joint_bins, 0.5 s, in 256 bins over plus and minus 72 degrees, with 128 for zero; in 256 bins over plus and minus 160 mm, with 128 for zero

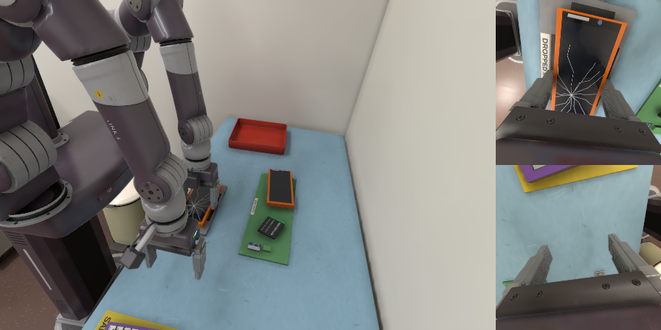R joints 3 12 28 123 -1 17 -88, 336 -205 59, 0 0 -100, -100 7 0, 94. L joints -33 24 23 118 0 16 -61, 320 19 30, 0 0 -100, 100 -8 0, 77. Torso joints 653. Base. Camera 494 -506 540, -7 82 -57, 99 13 7

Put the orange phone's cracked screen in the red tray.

106 128 128 127 128 129 150 128 132 120 125 131 128 136 124 183 128 128 128 128
